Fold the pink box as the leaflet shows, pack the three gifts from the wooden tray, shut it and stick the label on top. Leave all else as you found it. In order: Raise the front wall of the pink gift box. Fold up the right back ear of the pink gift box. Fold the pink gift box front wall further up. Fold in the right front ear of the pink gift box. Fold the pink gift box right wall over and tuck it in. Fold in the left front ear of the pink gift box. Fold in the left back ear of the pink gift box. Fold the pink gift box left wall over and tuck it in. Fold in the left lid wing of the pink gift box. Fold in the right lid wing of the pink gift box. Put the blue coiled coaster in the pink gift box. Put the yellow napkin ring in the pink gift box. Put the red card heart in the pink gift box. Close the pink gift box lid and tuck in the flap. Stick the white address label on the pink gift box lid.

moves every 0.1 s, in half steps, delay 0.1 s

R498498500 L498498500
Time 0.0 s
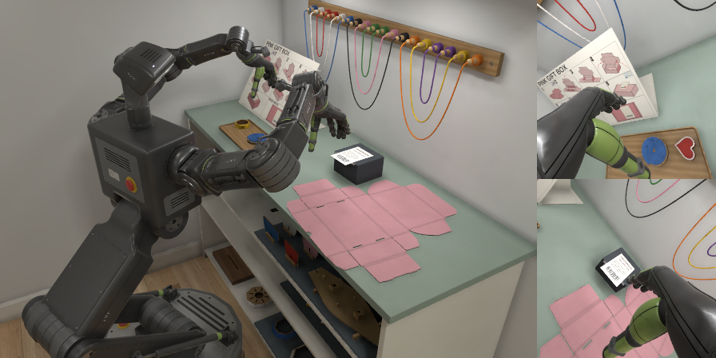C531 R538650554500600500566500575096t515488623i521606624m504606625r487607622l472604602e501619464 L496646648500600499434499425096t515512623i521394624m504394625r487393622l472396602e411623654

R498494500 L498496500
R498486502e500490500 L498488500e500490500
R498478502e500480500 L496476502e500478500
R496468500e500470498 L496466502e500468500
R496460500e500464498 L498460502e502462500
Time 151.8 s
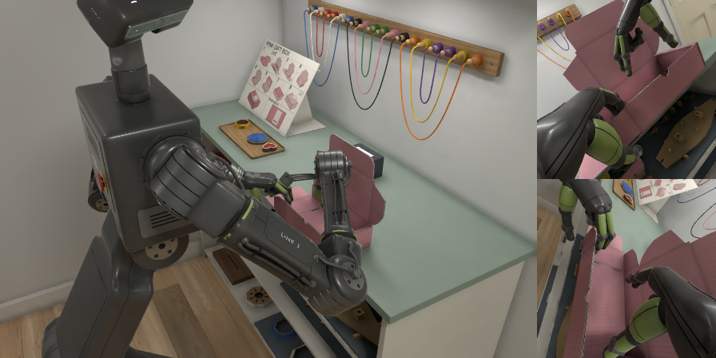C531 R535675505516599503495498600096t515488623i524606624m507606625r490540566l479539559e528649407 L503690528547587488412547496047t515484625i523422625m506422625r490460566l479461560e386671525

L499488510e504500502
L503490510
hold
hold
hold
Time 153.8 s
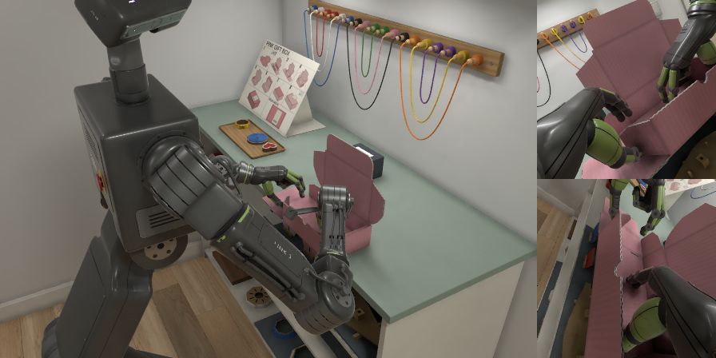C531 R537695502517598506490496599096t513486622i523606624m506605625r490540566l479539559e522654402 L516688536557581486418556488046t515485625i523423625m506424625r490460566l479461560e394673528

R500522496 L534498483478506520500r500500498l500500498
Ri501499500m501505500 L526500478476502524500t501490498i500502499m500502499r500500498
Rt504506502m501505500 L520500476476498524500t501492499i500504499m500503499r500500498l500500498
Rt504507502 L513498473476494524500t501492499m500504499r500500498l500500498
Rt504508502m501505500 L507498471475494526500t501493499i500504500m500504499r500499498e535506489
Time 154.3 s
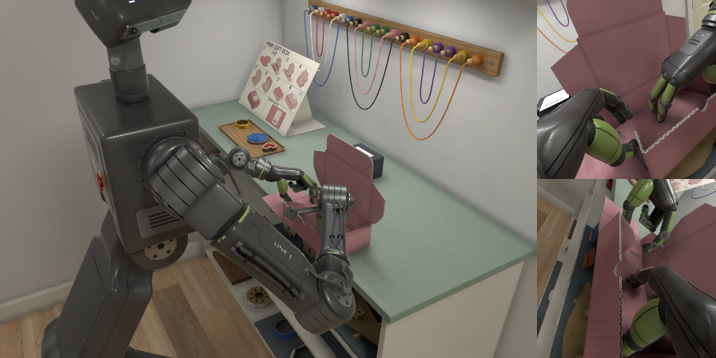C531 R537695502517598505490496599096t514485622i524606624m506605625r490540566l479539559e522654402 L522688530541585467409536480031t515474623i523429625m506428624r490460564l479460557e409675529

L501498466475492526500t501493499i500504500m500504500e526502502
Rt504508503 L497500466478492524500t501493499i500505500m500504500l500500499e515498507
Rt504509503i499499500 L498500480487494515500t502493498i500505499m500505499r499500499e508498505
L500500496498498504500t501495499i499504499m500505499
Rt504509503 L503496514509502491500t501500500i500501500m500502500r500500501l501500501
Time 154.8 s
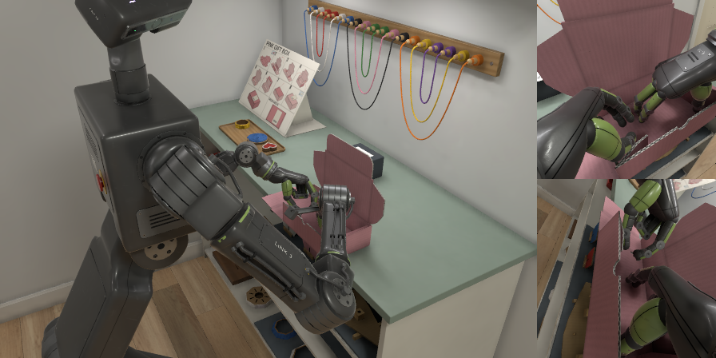C531 R537695502517598505490496599096t515486622i524605624m507607625r490540566l479539559e522654402 L522688522528584453406514469013t515463621i523436624m506435623r490459562l478460556e415676529

Rt504510503i500498500 L503492530518506482500t500510502i500496501m500496501r500500502
Ri500496501 L498492540522506480500t499515503i501493501m500493502r500501503l500500503
Ri499494502 L494492542524502482500t499516503i501492501m500492502r500501503l500500502
Rt505510503i499492503m500501500 L484490539526498484500t500511502i500494501m500494501r500500502l500500502
Rt505511504i499491503 L474488538527492487500t500507500i500495500m500495500r500500502
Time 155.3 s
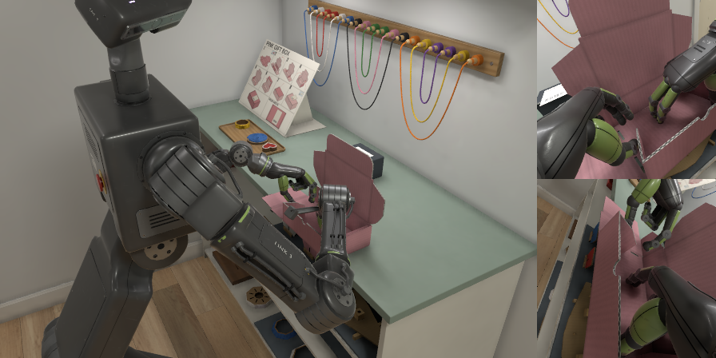C531 R537695502517598505490497599096t515486622i523604624m507608625r490540566l479539559e523654402 L522686532539586468408533477033t515477624i524429625m506429625r490460565l479461558e410674533

Rm500500501 L464484537525488492500t500503500i500497500r500500501
Rt505512504m500498500 L458480536524484496500t500503500i500497500m500497500
Rt505512504i500491502 L452476536524480498500
Rt505513504m499497500 L455476530522480500500
Ri501491502 L472484517514488501500
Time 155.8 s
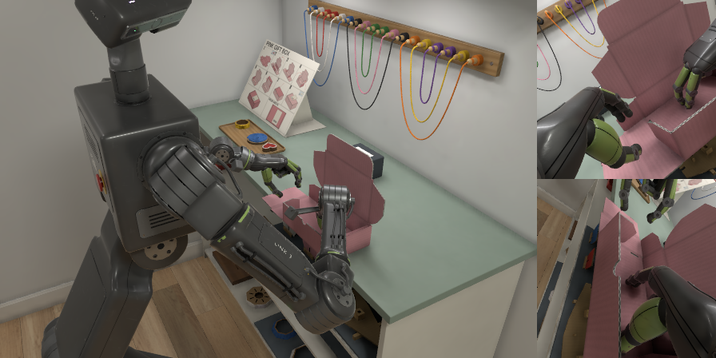C531 R537695502516598506489496599096t515486622i523602625m507608625r490540566l479539559e522654402 L510681542546589495414543474043t515482624i524424625m506424625r490460566l479461559e398674529

L493494507504496500500
Rt506513504i501490502m500499500 L502500502
Rt506514504
Ri501489503m500499500
hold
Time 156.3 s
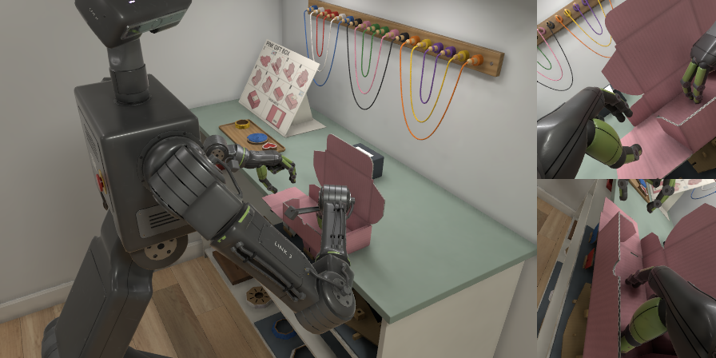C531 R537695502516598506490496599096t515486622i523603625m506606625r490540566l479539559e522654402 L508679544546589501415544472044t515483624i524424625m506424625r490460566l479461559e396674527

Rt505515504 L504500500
L506502501
hold
Rt505516504i500490502
Ri500491502
hold
Rt505517504 L509498509497502508500t500496500i500501500m500501500
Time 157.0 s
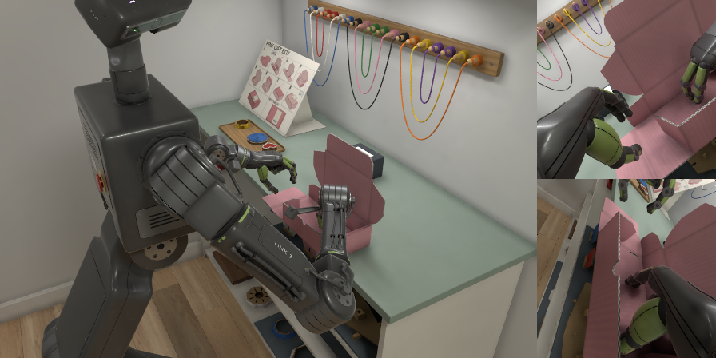C531 R537695502517598505490496599096t515486622i523602625m506606625r490540566l479539559e523654402 L509680544546589500415544472044t515483624i524424625m506424625r490460566l479461559e396674527

R498528496i501491502 L527498529494506520500t501492499i500504499m500503499r500500498l500500499
R498530496 L544496546493510529500t500496500i500502500m500502500r500500499l500501500
Rt506517504 L547496553491510533500t501487497i499507499m500507498r500500498l500500499
Rt506518504 L545496552491510535500t500499500i500500501m500501500r500500501l501500501e598472572
Ri501490502 L545496550491510535500t501489498i500506499m500505499r500500499l501500499
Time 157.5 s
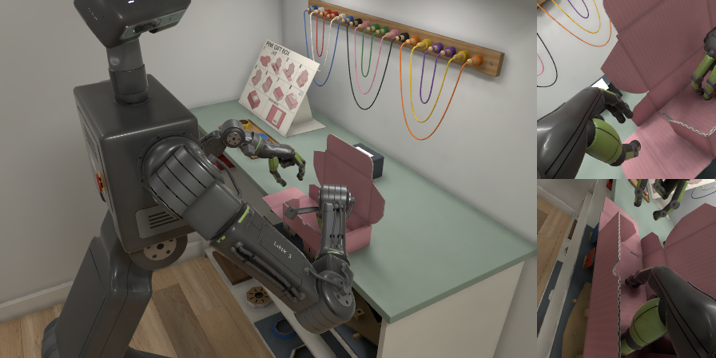C531 R537695502517598505490496599096t515486622i523602625m506606625r490540566l479539559e522654402 L515679552528596493406526476033t515475624i523427625m506427625r490460565l478461559e411671542

L542504544491510529500t500503501i500499500m500499501r500500501l500500501
Rt505519505i500490502 L535522535490508521500t500495499i500504499m500504500r500500499l500500499
Ri500489502 L524544522489504513500t499507502i500499501m500500501r500500501l500500501
Rt505520505 L515562509486502503500r500500501
L513560495482500496500
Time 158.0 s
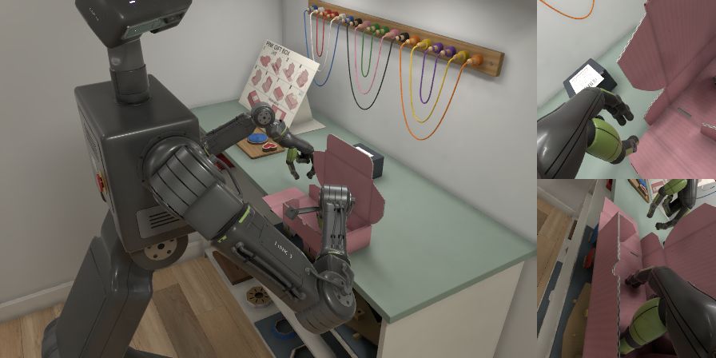C531 R537695502516598506490496599096t515486622i524602625m506606625r490540566l479539559e522654402 L524684562503598481402500482024t516470623i523431625m506431625r490460565l479461559e430664553

L512538481474500496500
L507516471472500495500t500501500
L497508466478498496500
L485504464490494497500
Ri500489503 L472502461504492498500
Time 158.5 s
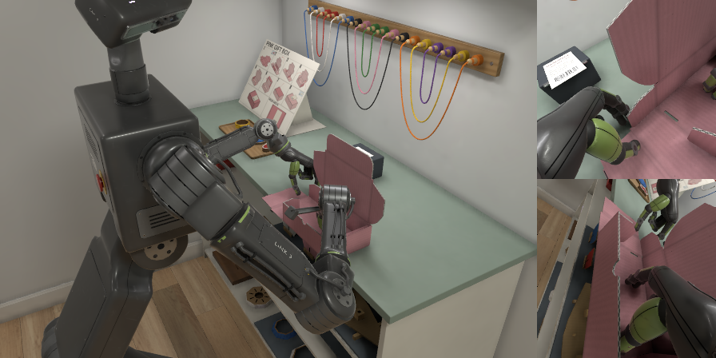C531 R537695502516598506490496599096t515487623i524602625m506606625r490540566l479539559e522654402 L525693556507592461402500482031t515476625i523430626m506430625r490460566l479461560e429667548

L466500457514490499500
L471500449516486496500
L481500444515484489500
L493498443509484485500i501502499
L505496444506486482500
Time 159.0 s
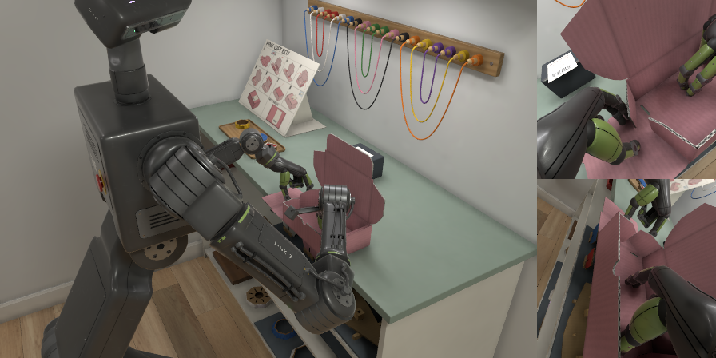C531 R537695502516598506490496599096t515487623i523602625m506606625r490540566l479539559e522654402 L519694543516595472405507471032t515476625i523429626m506430625r490460566l479461560e418673538

L519494452506488480500i501502499
L532494457506492482500i500501500e499508464
L543496466505498484500e511502493
L540498478505500486500i500499501e514500505
L523500490
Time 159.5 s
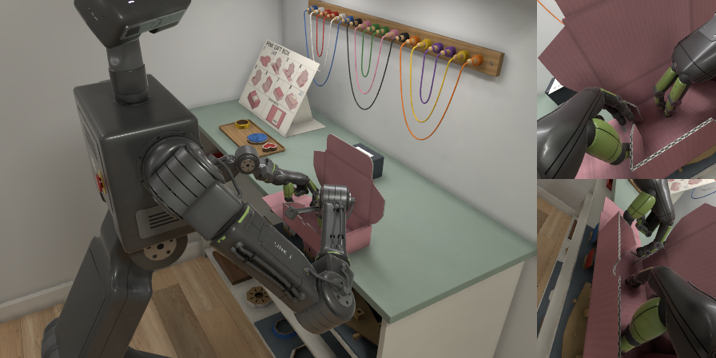C531 R537695502517598505490496599096t515487623i523602625m506606625r490540566l479539559e522654402 L525692531533592480410525463030t515476625i524432625m506430625r490460566l479461560e416676526

L500498504500502502500
Rt506518504i501490502 L478496516497504510500
L467492529495506516500
L469492535494510518500i500499500
L476490540498514516500
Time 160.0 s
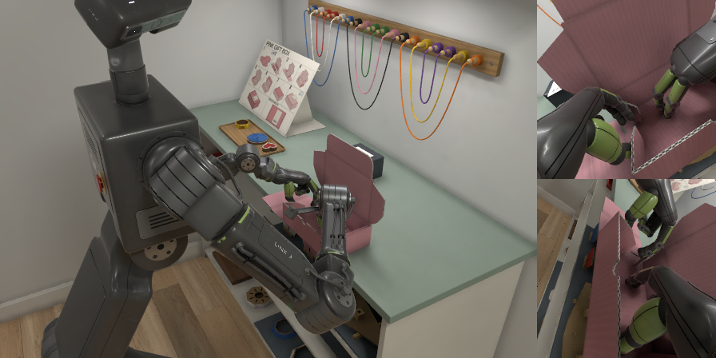C531 R537695502517598505490496599096t515487623i524602625m506606625r490540566l479539559e523654402 L523691532530593479409521465031t515476625i524431626m506430625r490460566l479461560e415675532

Ri500489502 L482490546501518514500
L479486550505516507500t500501500i500499500m500498500
L467482549510510497500i500499500
Rt505519505 L455478548513504487500t500503500i500497500m500497500
Rt505520505 L447476549518500482500
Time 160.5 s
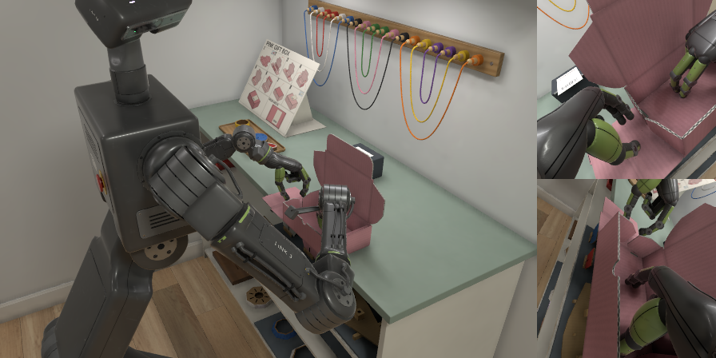C531 R537695502516598505490496599096t515486622i524602625m506606625r490540566l479539559e523654402 L514687546521596480404517478033t515477625i524429626m506429625r490460566l479461560e407668547

L454480540516498483500
L476490520509498491500
hold
hold
hold
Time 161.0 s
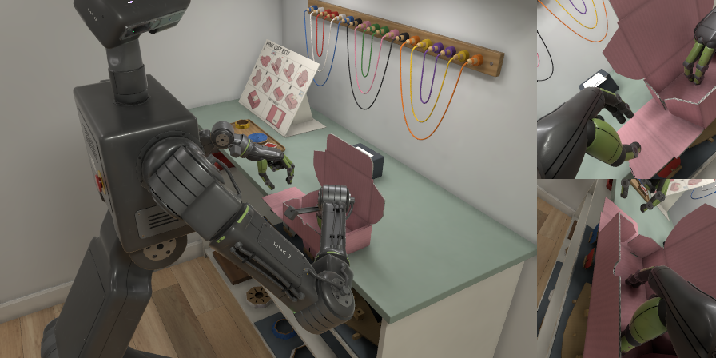C531 R537695502517598506490496599096t515487623i523602625m506606625r490540566l479539559e522654402 L506683553531595489406528480037t515479625i524427626m506427625r490460566l479461560e397666548

Ri501489503
L496500498502496496500t500502500i500498500m500498500
Rt506519504 L481502490511488489500
L467504485518480482500t501504500i500496500m500496500
L463504484518478478500
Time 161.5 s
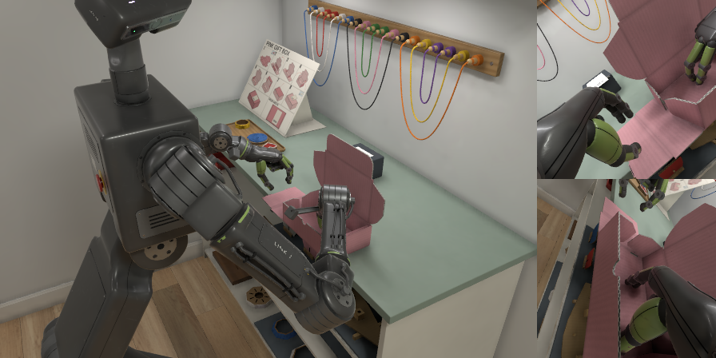C531 R537695502516598506490496599096t515487623i523602626m506606625r490540566l479539559e522654402 L505683552534594494408532477040t514480625i524425626m506425625r490460566l479461560e394667544

Ri501490502 L465506485518478480500t500505500i500496500m500496500
L465512485520478480500t500503500
L469520489518480482500t500503500i500497500m500497500
L478534494513486487500
L488550499507492493500m500499500
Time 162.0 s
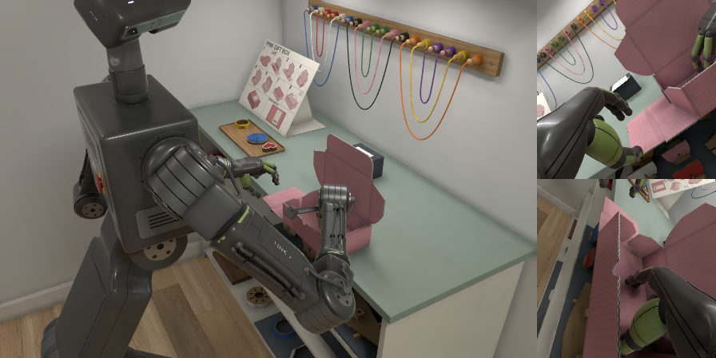C531 R537695502517598505490497599096t515487623i524602625m506606625r490540566l479539559e523654403 L495686548551584519422554467050t515486625i524421626m506421625r490460566l479461560e380670513

L494568501502496498500
L505566507
Rt506519505 L521536514
L532508519
L534500519
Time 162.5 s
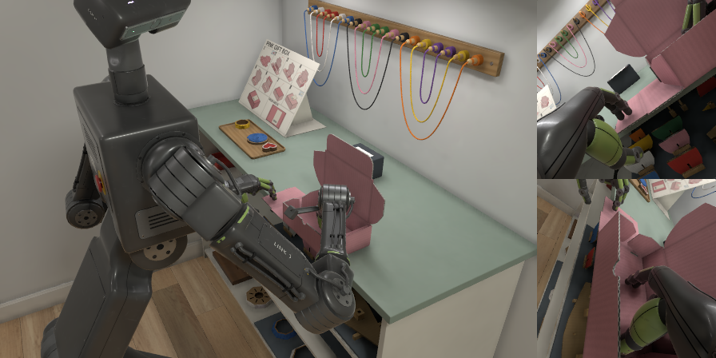C531 R537695502517598505490496599096t515487623i524602625m506606625r490540566l479539559e523654402 L495699550552582524425558466052t515486625i524419626m506420625r490460566l479461560e382671507

L534500519
Rt506518504 L534498519
Rt506517504 L527490517t500501500
L515474509
L506458503498498500500t500503500i500498500m500497500
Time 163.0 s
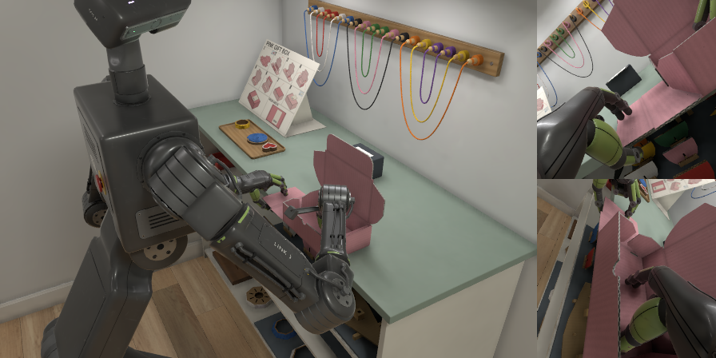C531 R537695502517598505490496599096t515487623i524602625m506606625r490540566l479539559e523654402 L503698554552582524425557466052t515487625i524419626m506420625r490460566l479461560e388673511

L502448504496492498500
Ri500489502 L504442502490484497500m500498500e518506480
L508436497482478498500e532510481
L513436489476478500500e542512486
L518446482470482499500e545510496
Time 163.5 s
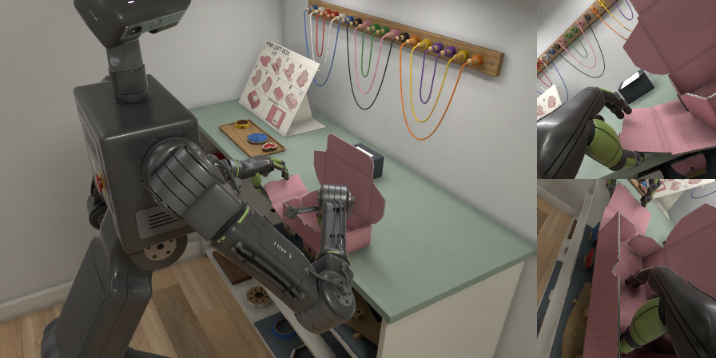C531 R537695502517598505490496599096t515487623i523602625m506606625r490540566l479539559e523654403 L503684554551583523431555454059t515491625i524418626m506417625r490460566l479461560e393675509

L520460480470492499500t500497500i499501500m500502500e536508520
L516476483476504502500t501490499i499504499m500504499r500500498l500500499e515502554
L509490491484510502500t502483498i499508499m500508498r500500497l501500497e502498562
Lt503482498i499509499e499498536
Lt503487499i499510500m500506500r500500497l501499497
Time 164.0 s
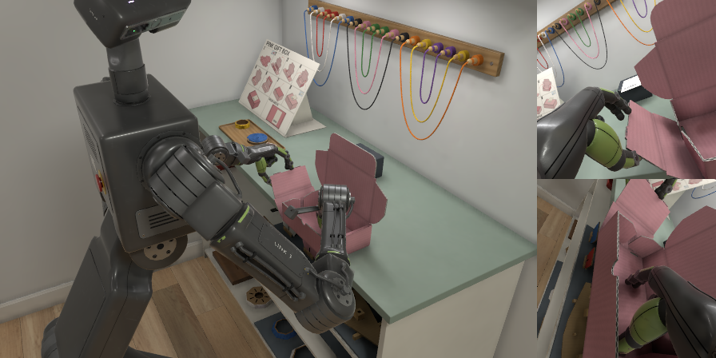C531 R537695502517598505490496599096t515487623i523602625m506606625r490540566l479539559e523654402 L507674549551586505433543440049t513485623i524418625m506423624r490460564l479461558e399676518

Lt503493500m500502501r500500497
Rt506517504 Lt503498501i500507500m500500501l500500498
Lt503501501i500501500m500494501r500500498l500500498
Ri501489503 L506508497499510508500t503501501l500500499
Rt506516504 L509510493499524512500t503502501r500500502l500500502
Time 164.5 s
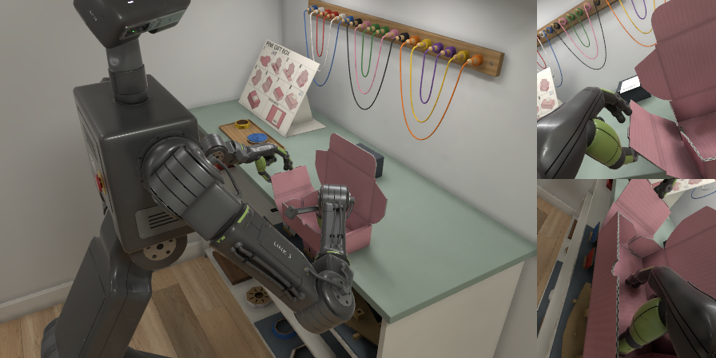C531 R537695502517598505490496599096t515487623i523602625m506606625r490540566l479539559e523654403 L506674549551586505433544440045t512483624i524420626m506425625r490460560l479460555e398676518

L509512491499534514500t502502500l501502503
Rt506515504 L507516491497536516500t501500500m500501500r500500506l500501505
Ri502490502 L507514491497536514500t501496500i500502500
Rt506515504 L509506493499536512500t501500500i500502500r500500502l500500501
Ri502491502 L509502493503536510500r500499501l500499501
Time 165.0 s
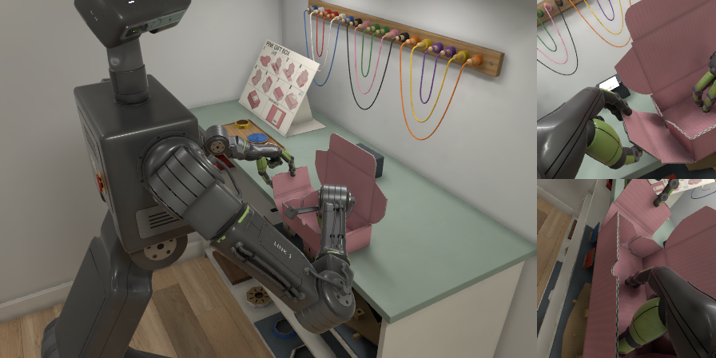C531 R537695503517598506490496599096t515487623i523601626m506606625r490540566l479539559e523654402 L507676546541591491415535462048t515483624i524420625m506421625r490460565l479461559e397671538

L511502491505536509500i500502500m501501500
Ri501491502 L513498489507536507500i500503500
L513496489509536507500
L515494487509536507500
L515490485507536507500i498504500
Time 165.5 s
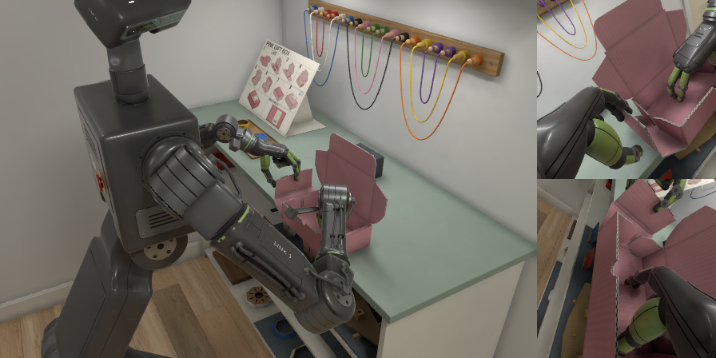C531 R537695503517598506490496599096t515487623i524601626m506606625r490540566l479539559e523654402 L509676544530594484405530494048t515484624i525420626m505422625r490459566l478461560e401662556

L516492483508536505500i498505499
L518494480510536505500t500501500i497505499m503498501
Rt505515504 L516498477510536503500i497506499m503497502
L516500477512538499500t500502500m503494502
L516504475513536495500i496509499m504491502
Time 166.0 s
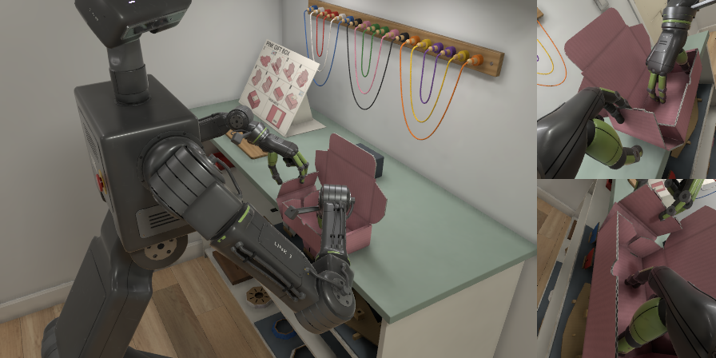C531 R537695503516598506490496599096t515487623i524601626m506606625r490540566l479539559e523654402 L514673540521597485408525531048t515485624i525415625m504428624r490459566l479461560e413655566

L519508470511536495500m504488502
Ri500491502 L517514467511536493500t500501500i496513499m505486502
L515522469509536489500t500499500i497508500m504486503
L513534471505534488500t500499500i498514500m503486504
L511546473501530488500t500497500i498507501m503488505
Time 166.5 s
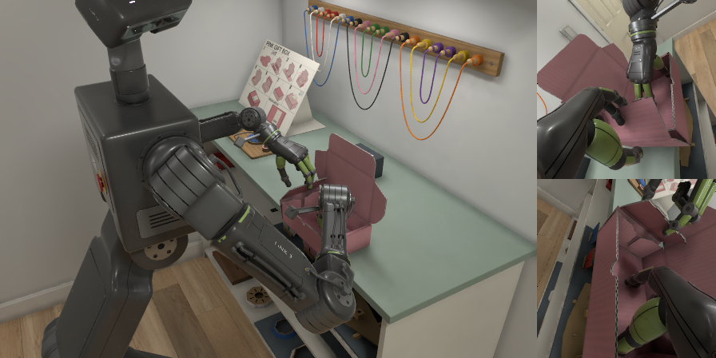C531 R537695503516598506490496599096t515487623i524601626m506606625r490540566l479539559e523654402 L519674534526596489423527557051t515486624i524410625m505431622r490459566l479461560e419654567

L510556481499526490500t500493499i499509501m502495504r500500499l500500499
L517554490499520490500t501481497i499512500m500503501r500500497l500500498
L516534498501512494500m499509498l501500497
L510514499t501486498i500506500m499511498r500500497
Lt501489498i500503500m500507499r500500497l501500498
